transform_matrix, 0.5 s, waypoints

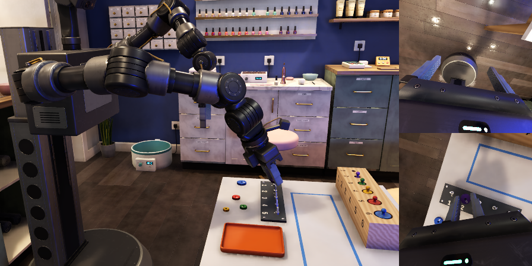R 764 -276 801, 41 24 -88, 51 -86 0, 24. L 527 29 881, 0 0 -100, 0 -100 0, 110. Camera 713 -1145 1182, -17 94 -28, 99 17 -2
right matrix: 0.755 0.515 0.406 0.764 0.455 -0.857 0.240 -0.276 0.472 0.004 -0.882 0.801; gripper: 0.024
left matrix: 1.000 0.000 -0.001 0.527 0.000 -1.000 0.000 0.029 -0.001 0.000 -1.000 0.881; gripper: 0.110

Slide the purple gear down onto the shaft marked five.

right matrix: 0.878 -0.068 0.474 0.764 -0.061 -0.998 -0.030 -0.316 0.475 -0.002 -0.880 0.801; gripper: 0.000
left matrix: 1.000 0.001 0.000 0.526 0.001 -1.000 0.001 0.029 0.000 -0.001 -1.000 0.881
